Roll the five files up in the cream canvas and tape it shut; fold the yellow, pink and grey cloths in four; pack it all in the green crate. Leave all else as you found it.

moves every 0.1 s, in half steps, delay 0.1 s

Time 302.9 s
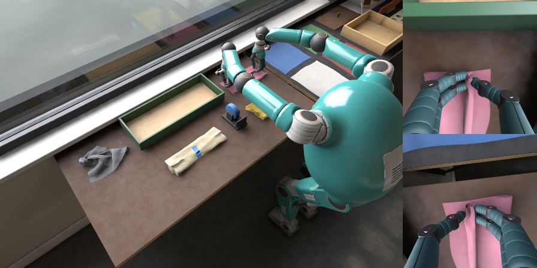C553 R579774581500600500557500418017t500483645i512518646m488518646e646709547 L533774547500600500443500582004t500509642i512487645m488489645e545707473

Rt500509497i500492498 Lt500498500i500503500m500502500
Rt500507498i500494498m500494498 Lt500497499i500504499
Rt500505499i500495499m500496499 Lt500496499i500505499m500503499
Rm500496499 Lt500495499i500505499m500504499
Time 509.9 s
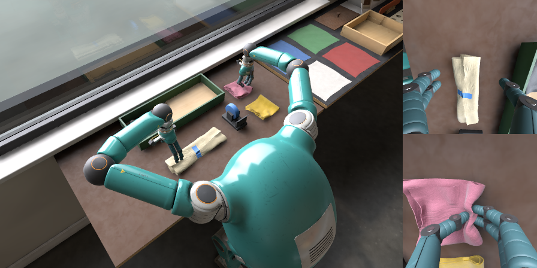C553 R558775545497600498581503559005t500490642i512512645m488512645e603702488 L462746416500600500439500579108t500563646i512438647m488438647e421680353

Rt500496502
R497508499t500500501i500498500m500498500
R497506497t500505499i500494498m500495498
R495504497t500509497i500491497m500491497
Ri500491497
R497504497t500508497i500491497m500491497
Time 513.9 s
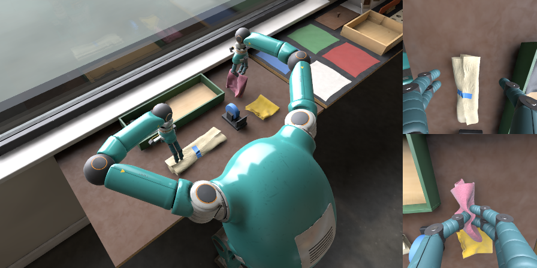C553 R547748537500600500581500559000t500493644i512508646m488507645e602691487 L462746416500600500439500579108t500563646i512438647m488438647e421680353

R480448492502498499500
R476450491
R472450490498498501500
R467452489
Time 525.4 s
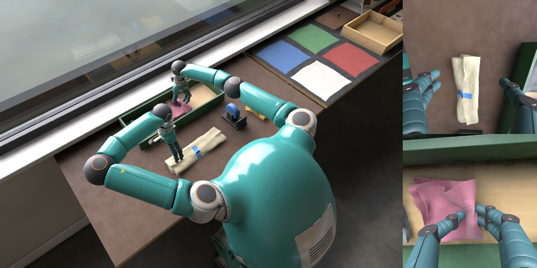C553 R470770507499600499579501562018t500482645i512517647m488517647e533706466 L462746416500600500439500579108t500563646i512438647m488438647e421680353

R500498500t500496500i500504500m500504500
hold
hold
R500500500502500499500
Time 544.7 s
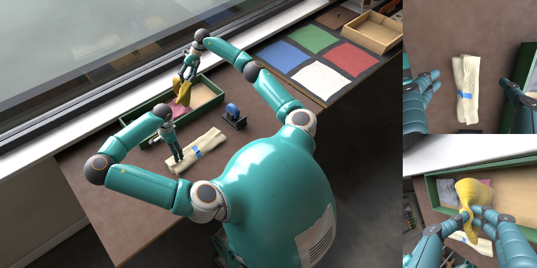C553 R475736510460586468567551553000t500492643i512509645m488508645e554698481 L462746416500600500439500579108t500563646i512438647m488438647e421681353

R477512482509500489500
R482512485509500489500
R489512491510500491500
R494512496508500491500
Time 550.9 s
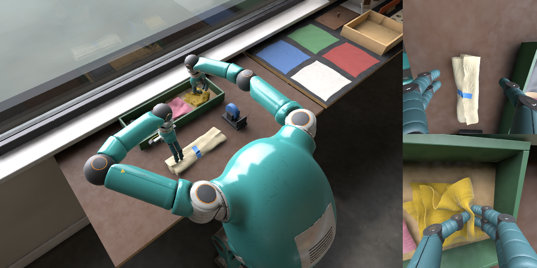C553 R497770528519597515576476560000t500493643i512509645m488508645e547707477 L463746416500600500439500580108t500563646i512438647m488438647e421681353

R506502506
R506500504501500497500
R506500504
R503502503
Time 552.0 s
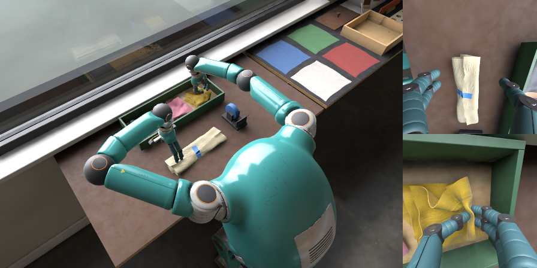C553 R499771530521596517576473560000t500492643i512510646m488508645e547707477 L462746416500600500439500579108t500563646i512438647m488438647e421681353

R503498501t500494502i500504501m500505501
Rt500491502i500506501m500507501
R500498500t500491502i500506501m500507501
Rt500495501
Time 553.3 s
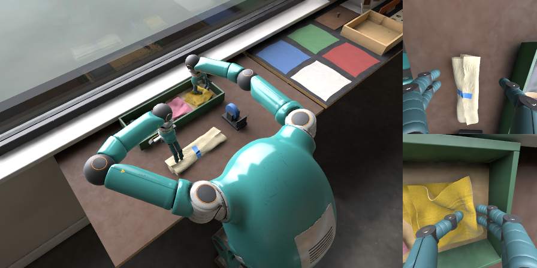C553 R500770530522596517576472559024t500479645i512520647m488520647e548706478 L463746416500600500439500579108t500563646i512438647m488438647e421681353

R500498500
hold
hold
hold
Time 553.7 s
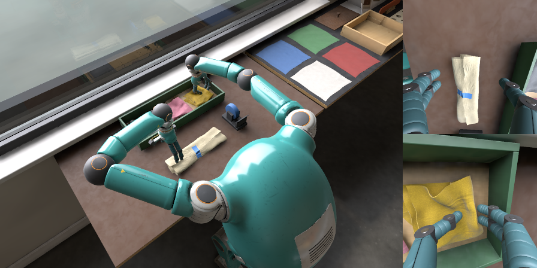C553 R499769530522596517575472559027t500478645i512521647m488522647e548706478 L462746416500600500439500579108t500563646i512438647m488438647e421681353

R502494499498500501500
R503488501497500503500t500499500i500501500m500501500
R503482501497500505500
R503476501496500506500t500499500i500502500m500501500
R504472501494500506500t500499500i500501500m500501500
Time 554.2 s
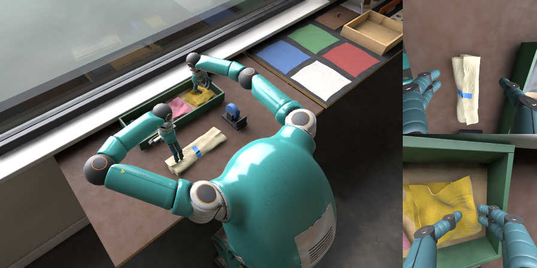C553 R500767530520597516576475560028t500477645i512522647m488522647e550705479 L462746416500600500439500579108t500563646i512438647m488438647e421681353

R504472499494500506500
R503472497494500506500
R502472493494500508500t500499500i500501500m500501500
R503474491494500508500
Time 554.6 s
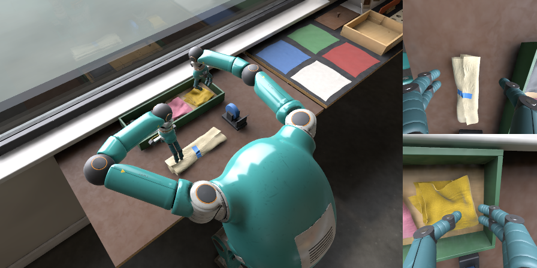C553 R500761530515598512577481561030t500476646i512523647m488523647e553702481 L463746416500600500439500579108t500563646i512438647m488438647e421681353

R505474488494500508500
R502476487494500506500
R501478485494500506500
R500482485494500506500
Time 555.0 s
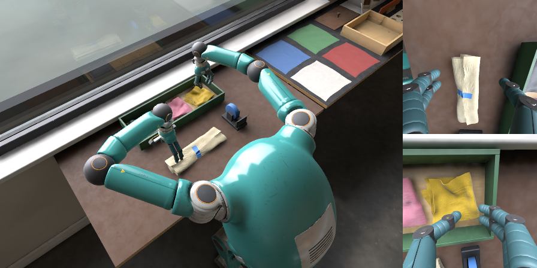C553 R501755527509599507578488562031t500475646i512524647m488524647e559699483 L463746416500600500439500579108t500563646i512438647m488438647e421681353

R501488491
R500496494
R499498498498500501500
hold
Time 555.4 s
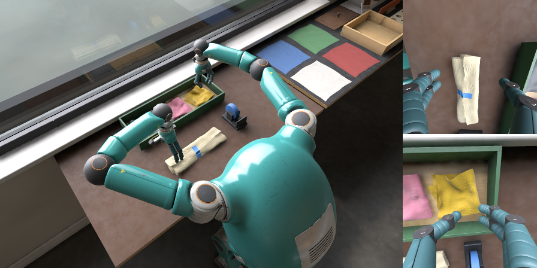C553 R501753525506600505578492562031t500475646i512524647m488524647e562698484 L463746416500600500439500579108t500563646i512438647m488438647e421681353

R500500500
R499500498500502500500t500498500i500501500m500501500
R499496492501506502500
R500492485501510502500t500497500i500503500m500503500
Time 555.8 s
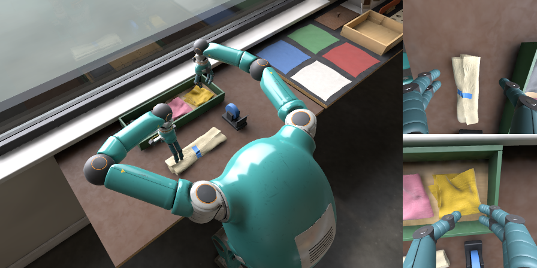C553 R501752525506600504579493561032t500475646i512524647m488524647e562698484 L462746416500600500439500579108t500563646i512438647m488438647e421681353

R502486479500516500500m500503500
R501484470498520501500t500497500i500504500m500504500 L502502499500498500500
R499484465499522503500t500497500i500504500m500504500
R500486462499524503500t500497500 L503502501
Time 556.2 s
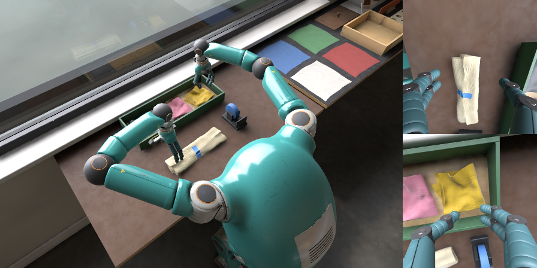C553 R501750520505600503585494552038t500472646i512527647m488527647e565697485 L463746416500600500439500579108t500563646i512438647m488438647e421681353

R502486461499526503500t500496500i500504500m500504500 L503502501
R502488461499526503500 L503504501
R502490460499524503500t500495500i500505500m500505500 L502504499
R501492458498524501500t500497500m500503500 L503506501500498500500t500501500i500499500m500499500
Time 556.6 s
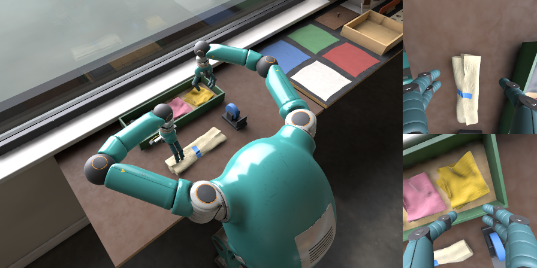C553 R501747511504600502594496535046t500468646i512531647m488531647e569696486 L463746416500600500439500579108t500563646i512438647m488438647e421681353

R502492460498526501500t500495500i500505500m500505500 L504506501
R501494458499526503500 L504506501
R501496458499526503500t500494500i500505500m500506500 L504506501
R503496457499526503500t500497500m500504500 L504506501
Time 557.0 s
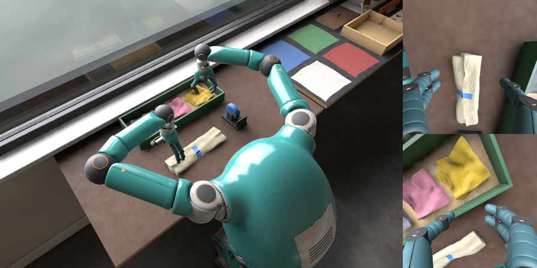C553 R501745502502600501599497517056t500463646i512536647m488536647e572695487 L464747416500600500438500578110t500564646i512437647m488437647e421681354

R503498457499524503500t500495500i500506500m500505500 L503506503
R503500457499524503500i500504500 L505506503500498500500
R503500457498526501500t500494500i500505500m500505500 L504506501
R503500457498526501500t500496500 L504506501
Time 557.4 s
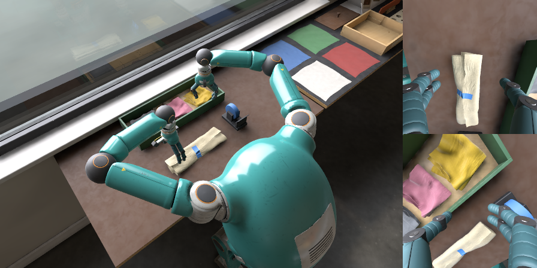C553 R501745493500600501600500498066t500458646i512541647m488541647e575695488 L465749417500600500437500578110t500564646i512437647m488437647e422682355

R502502455498526501500t500495500i500505500m500506500 L505508503
R504506455500526500500e500496500 L505510503
R504510455500526500500t500495500i500506500m500506500e500498500 L505510503500498500500
R504512453500526500500t500496500 L507510502i500499500
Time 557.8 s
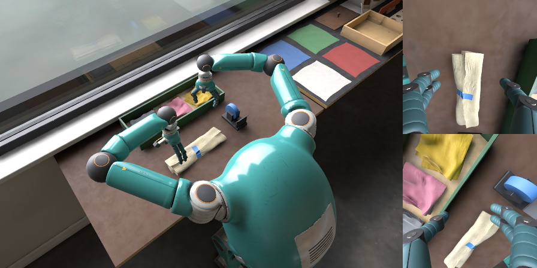C553 R502745483500600500597500478077t500452646i512546647m488547647e576695488 L466751417500600500437500578110t500564646i512437647m488437647e422683356

R504514453498526501500t500495500i500505500m500505500 L509512503
R504516453498526501500 L509514503
R504518453500526500500t500495500i500505500m500505500 L508514506
R506522452499526498500t500497500m500503500 L508514506500498500500
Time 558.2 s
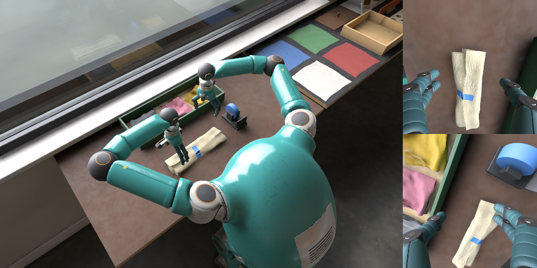C553 R503748472500600500591500459087t500447646i512552647m488552647e576696488 L468753418500600500437500577110t500564646i512437647m488437647e422684358

R506524452497526499500t500495500i500505500m500505500 L509516503
R505526450498526501500 L509516503t500501500m500499500
R507528449500526500500t500495499i500505499m500505499 L510518505
R507530449500524500500 L510518505
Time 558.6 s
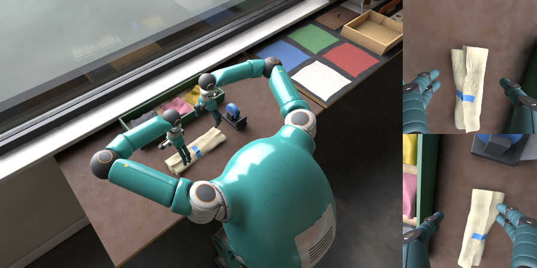C553 R503754461500600500581500441097t500442646i512557647m488557647e573698488 L470757419500600500436500577111t500564646i512436647m488437647e422686361

R506528454500524500500t500495500i500505500m500505500 L510516505500498500500
R505526456500522500500t500498500i500502500m500502500e484508497 L510516505
R504522465500518500500t500496500i500503500m500503500 L508514504
R504516473499512498500t500498500i500502500m500502500 L505508503
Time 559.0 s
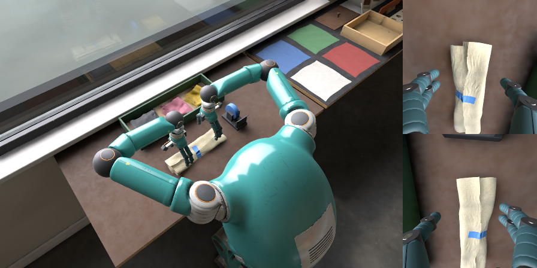C553 R505760451500600501569501428107t500437645i512562647m488562647e570701487 L472761420500600500435500576112t500565646i512436647m488436647e423688364

R502508487497506499500 L503504501
hold
hold
R500500500
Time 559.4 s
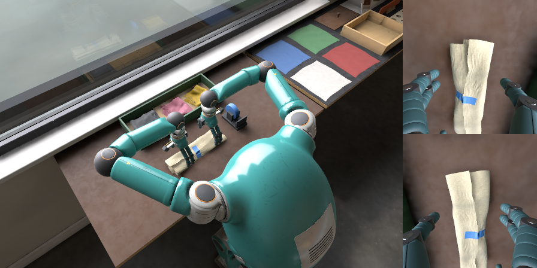C553 R505762448500600500565500424111t500435645i512564647m488564647e569703486 L473762420500600500435500576112t500565646i512436647m488436647e423689365

R500502500 L500500500
R500506500 L500504500
R500512500m500499500 L500512500t500499500
R500520500 L500520500
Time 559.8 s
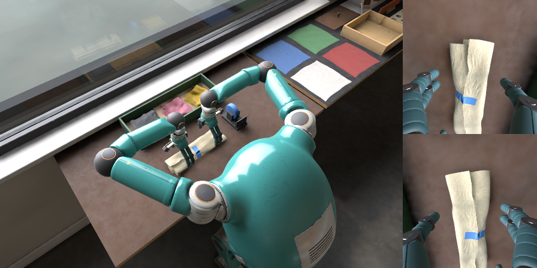C553 R505763448500600500565499424111t500435645i512564647m488564647e569703486 L473763420500600500435500576112t500565646i512436647m488436647e423689365

R500526500t500501500i500499500 L500524500t500499500e502508506
R500528500 L500528500t500495501i500503501m500503501e502506506
R500530500i500501500 L502530499t500499500i500501500m500501500
R499530498t500504501i500498500m500497500 L502530499t500497500i500502500m500502500
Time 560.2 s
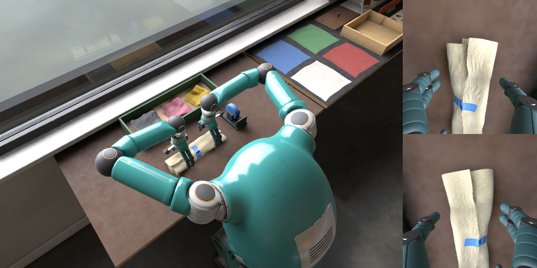C553 R505769448500600500565499424110t500436645i512563647m488563647e569706486 L473768420500600500435500576108t500562646i512438647m488437647e423691366

R500526500t500500501i500501500m500499500 L500526500t500495501i500504501m500504501
R500522500t500503501i500497501m500497501 L500522500t500502500i500499500m500499500
R500516500t500499500i500499500m500501500 L500516500t500503499m500499499
R500508500i500499500 Li500498499
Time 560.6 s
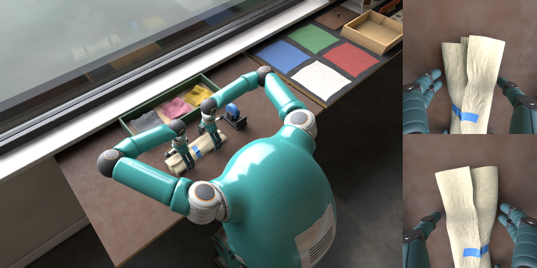C553 R505774447500600500565499424106t500438646i512562647m488561647e569709486 L473774420500600500435500576105t500561646i512439647m488439648e424695366

L500502500
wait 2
Rt500502500i500498500m500498500 Lt500498500m500501500
Rt500504500m500497500 Li500502500m500502500
Rt500502500m500498500
Rt500503500i500498500m500497500
Rt500501500 Lt500498500i500502500m500502500
Rt500501500 Lt500497501i500503501m500504501
Rt500506501i500495501m500494501 Lt500498500i500502500m500502500
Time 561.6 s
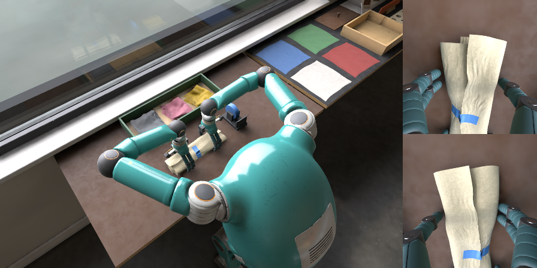C553 R505775447500600500565499424101t500441646i512559647m488558647e569710486 L473774420500600500435500576104t500561645i512440646m488440646e424695367

Rt500500499i500499500m500498500 Lt500498501i500503501m500503501
Rt500504500i500497500m500496500 Lt500499500i500502500m500501500
Rt500497499i500502499m500501499 Lt500499500m500502500
Rt500503500i500498500m500497500 Lt500494500i500505500m500505500
Rt500500499i500499500m500501500 Lt500499500i500501500m500501500
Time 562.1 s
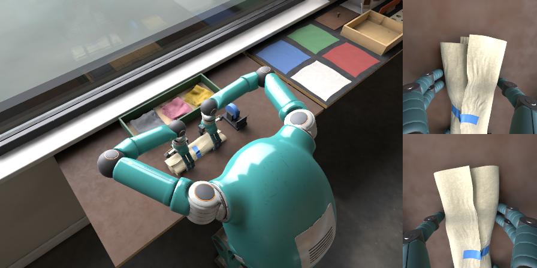C553 R505775447500600500565499424094t500444646i512556647m488554647e569710486 L473774420500600500435500576098t500558646i512443647m488444647e424695367

Rt500503500i500498500m500497500 Lt500495500i500503500m500503500
Ri500498500m500499500 Lt500501500i500500499m500501500
Rt500502500i500499500m500498500 Lt500497500i500503500m500504500
Rt500507500i500495500m500494500 Lt500502500i500499500m500498500
Rt500503500i500496500m500497500 Lt500501500i500501500m500499500
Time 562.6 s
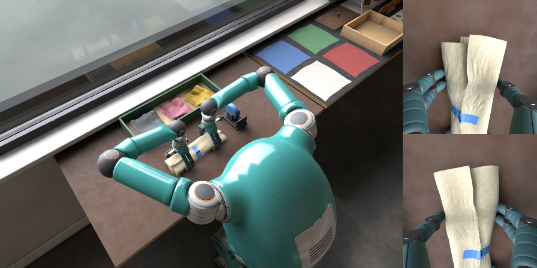C553 R505775447500600500565499424090t500446645i512554647m488553647e569710486 L473774420500600500435500576090t500554646i512447647m488448647e424695367

Rt500499500i500500499m500499500 Lt500500499m500499500
Rt500503500i500497500m500496500 Lt500499500
Rt500509500i500493500m500492500 Lt500499500
Rt500512500i500491500m500490500 Lt500498500i500501500m500502500
Rt500511500i500491500m500491500 Lt500496500i500503500
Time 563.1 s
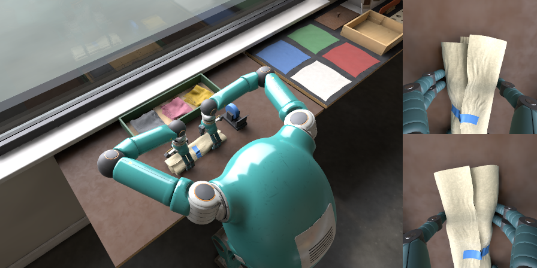C553 R505775447500600500565499424078t500452646i512549647m488546647e569710486 L473774420500600500435500576090t500554646i512447647m488447647e424695367

Rt500506500 Lt500498500i500501500
Rt500505500i500494500m500494500 Lt500497500i500503500m500502500
Ri500495500 Lt500494500i500505500m500505500
Lt500493500i500506500m500506500
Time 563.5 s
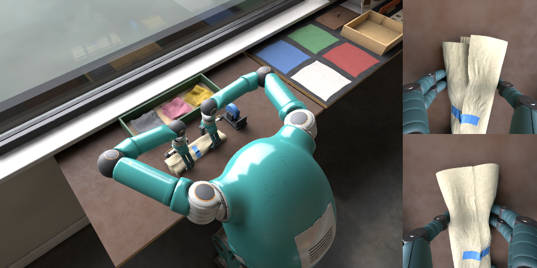C553 R505775447500600500565500424062t500461646i512542647m488538647e569710486 L473774420500600500435500576086t500552645i512449647m488448647e424695367

Lt500493500i500506500m500506500
Rt500499500i500499500m500501500
Rt500495500i500503500m500505500 Lt500498500
Rt500492500i500505500m500509500
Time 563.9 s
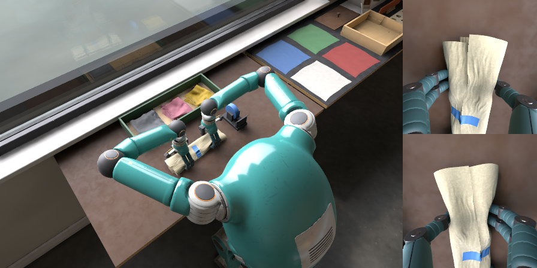C553 R505775447500600500565500424059t500462646i512540647m488536647e569710486 L473774420500600500435500576074t500545645i512454646m488454647e424695367

Rt500493500i500505500
Li500503500m500501500
Li500502500
hold
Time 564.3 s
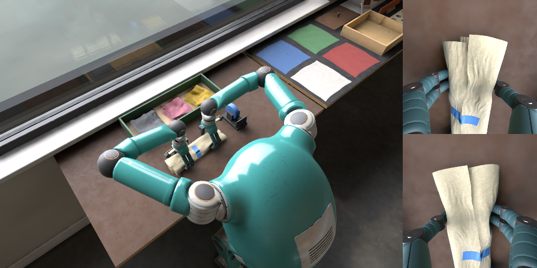C553 R505775447500600500565499424073t500454646i512545647m488544647e569710486 L473774420500600500435500576073t500545645i512455646m488455647e424695367

hold
Rt500505500i500496500m500496500 Lt500501500i500501500m500499500
Rt500510500i500493500m500493500 Lt500502500i500498500m500498500
Rt500513498i500490499m500490499 Lt500503500i500497500m500497500
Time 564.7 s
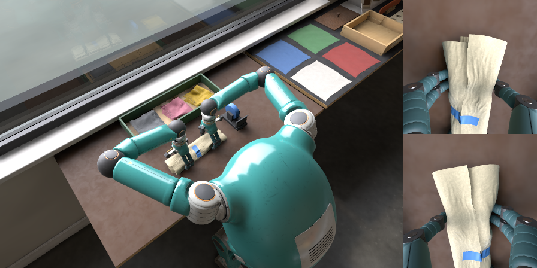C553 R505775447500600500565499424073t500454646i512545647m488544647e569710486 L473774420500600500435500576073t500545645i512456646m488455647e424695367

Ri500492499m500492499 Lt500503500i500497500
Rt500507499i500493499m500494499
Ri500494500m500496500 Lt500499500i500501500m500501500
Rt500500501i500497500m500499500 Li500501500
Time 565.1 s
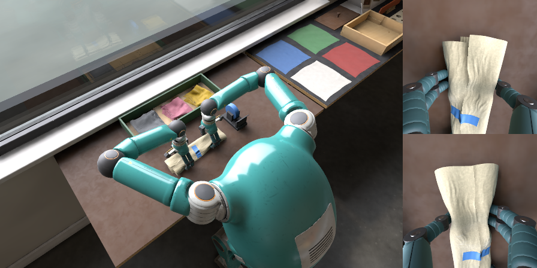C553 R505775447500600500565499424054t500465644i512537646m488536646e569710486 L473774420500600500435500576079t500549645i512453647m488453647e424695367

Rt500495501i500502501m500503501 Lt500496500i500502500
Rt500492501i500504501m500506501 Lt500494500i500504500m500504500
Ri500504500
Rt500496500i500503500 Lt500496500i500504500
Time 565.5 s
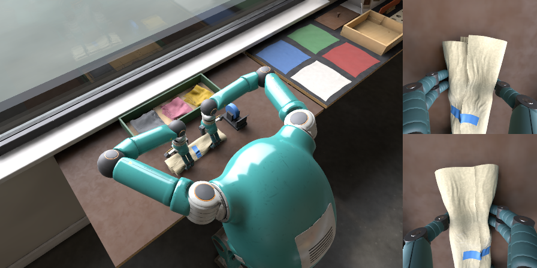C553 R505775447500600500565499424059t500462645i512538647m488537647e569710486 L473774420500600500435500576074t500546645i512455646m488454647e424695367

Lm500502500
hold
Lt500498500
Rt500505500i500496500m500496500 Lt500499500i500502500
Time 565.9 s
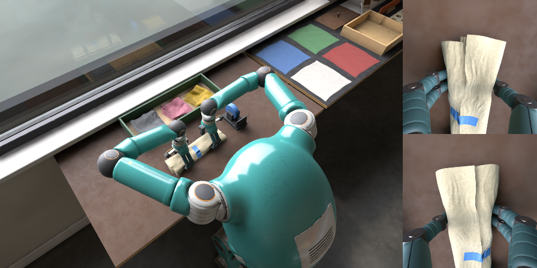C553 R505775447500600500565500424066t500458646i512541647m488540647e569710486 L473774420500600500435500576070t500544646i512456647m488457647e424695367

Rt500510499i500493499m500493499 Lt500501500i500501500m500499500
Rt500514498i500490498m500490498 Li500500501
Rt500512498i500490498m500490498 Lt500499500i500501500m500501500
Rt500508499i500492499m500493499 Lt500495500i500504500m500503500
